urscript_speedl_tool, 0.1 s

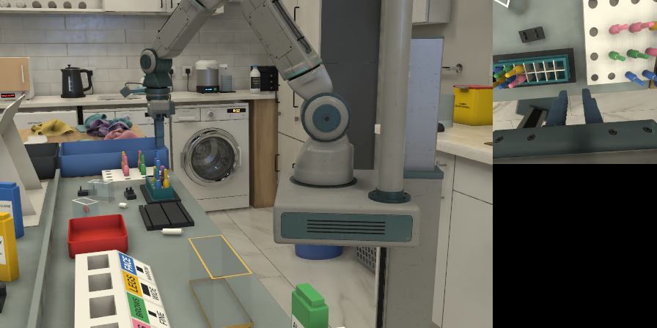R -247 249 1445, 0 100 0, -30 0 95, 22. Base. Camera 381, 0 21 98, 100 1 0

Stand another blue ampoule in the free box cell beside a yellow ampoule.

speedl(in_tool([-0.025, 0.257, 0.001, 0.00, 0.00, 0.00]), a=5)
rq_move(205)
set_base([0.000, 0.000, 0.00])
